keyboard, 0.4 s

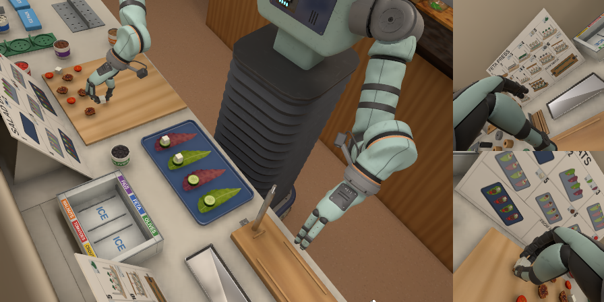R -217 814 824, 0 100 -1, -90 0 -43, 13, tips 13 26 105, 18 52 106, 3 52 106. L 282 623 361, 0 100 0, 69 0 73, 81, tips 13 10 103, 18 -89 104, 3 -90 105. Base. Camera 908, 13 76 64, 98 -17 0

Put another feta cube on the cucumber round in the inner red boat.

R> d94 s66 q4 x13
